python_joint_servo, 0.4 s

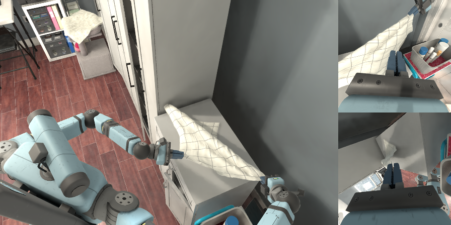R joints 56 114 -64 92 146 -57 25, 406 -761 1151, 65 38 -66, -57 -33 -75, 2. L joints 72 -18 -81 96 14 -49 48, 371 -391 1159, 35 -92 -18, -93 -33 -17, 2. Torso joints 288. Camera -128 -565 2162, 55 25 -79, 40 -92 -1
right.servo_j([0.979, 1.996, -1.108, 1.609, 2.554, -0.997, 0.444])
right.gripper.move(0.002)
left.servo_j([1.254, -0.315, -1.409, 1.673, 0.239, -0.849, 0.834])
left.gripper.move(0.002)
torso.move(0.288)

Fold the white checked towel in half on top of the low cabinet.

right.servo_j([0.980, 2.006, -1.115, 1.615, 2.553, -0.993, 0.441])
right.gripper.move(0.000)
left.servo_j([1.254, -0.315, -1.410, 1.674, 0.239, -0.849, 0.834])
left.gripper.move(0.000)
